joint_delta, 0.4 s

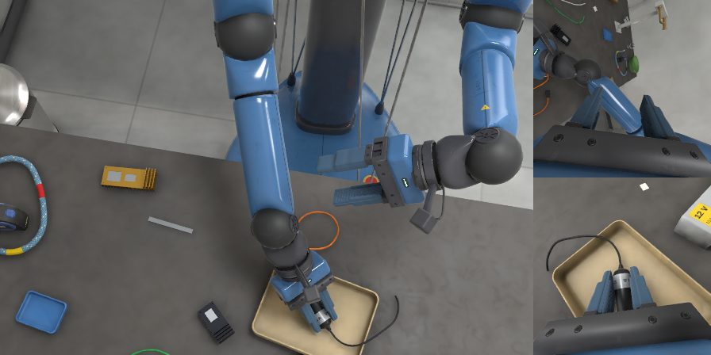R joints -15 13 55 32 -33 133, 580 -14 26, 51 44 -74, 65 -76 0, 27. L joints -8 0 116 -119 92 4, 433 -30 332, 7 -89 -45, -38 -44 81, 60. Torso joints 845. Base. Camera 789 -101 1240, -36 -3 -93, -9 100 0

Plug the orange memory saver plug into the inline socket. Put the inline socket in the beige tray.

R499500502495499505518 B500500500
